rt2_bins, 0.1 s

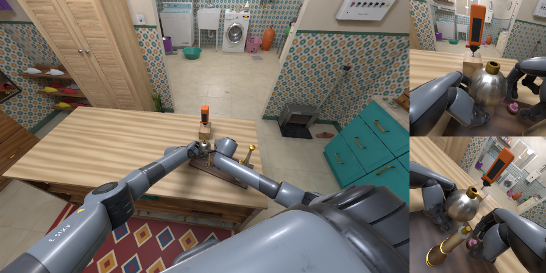R 531 -270 51, -1 0 -100, 94 -34 -1, 25, tips 17 26 123, 25 68 124, 6 67 125, -13 40 67. L 581 -199 28, -25 -64 -73, -95 30 7, 24, tips 21 -19 124, 26 -74 125, 6 -44 69, -13 -42 61. Base. Camera 118 -27 738, 61 -24 -75, -37 -93 0

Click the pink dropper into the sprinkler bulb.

0 128 128 125 128 128 128 208 128 128 128 128 128 128 128 127 128 128 128 128 128 128 128 128 128 128 231 128 128 128 128 128 128 128 128 128 128 128 128 128 128 128
